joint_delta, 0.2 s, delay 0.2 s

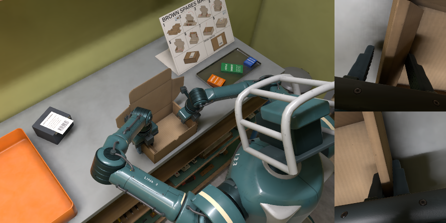R joints 67 30 -77 102 -123 88 66, 493 -94 24, 27 2 -96, 3 -100 -1, 9. L joints 103 26 -122 91 103 -64 60, 490 127 30, 0 -1 -100, 3 -100 1, 52. Torso joints 334. Base. Camera -92 493 1131, 48 -39 -79, -63 -78 1

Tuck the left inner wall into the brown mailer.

R497504503500503493497497 L499498500498498500500456 B500500500
